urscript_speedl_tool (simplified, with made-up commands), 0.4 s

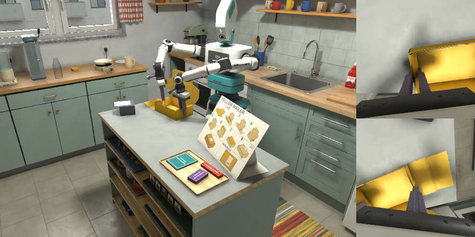R -116 735 1910, 10 99 9, -19 -7 98, 0. L 35 769 1726, 12 99 9, -66 1 75, 15. Base. Camera 808, 0 43 90, 100 0 0

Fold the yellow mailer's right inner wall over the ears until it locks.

right: speedl(in_tool([0.000, 0.000, 0.000, 0.00, 0.00, 0.00]), a=5)
right: rq_move(255)
left: speedl(in_tool([0.002, -0.004, -0.001, 0.00, 0.00, 0.00]), a=5)
left: rq_move(255)
set_base([0.000, 0.000, 0.000])
